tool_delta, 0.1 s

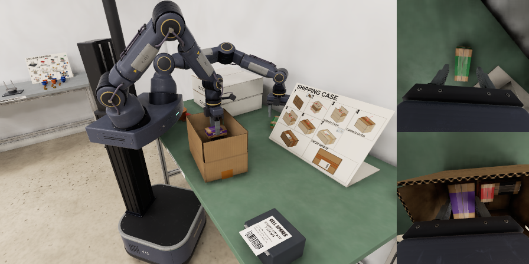R 33 497 927, 0 100 0, 28 0 -96, 53. L 387 562 1149, 0 100 0, 86 1 -51, 66. Base. Camera 621, -4 48 88, 100 9 0

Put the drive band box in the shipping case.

R499500538500500500491 L500500523500500500500 B500500500
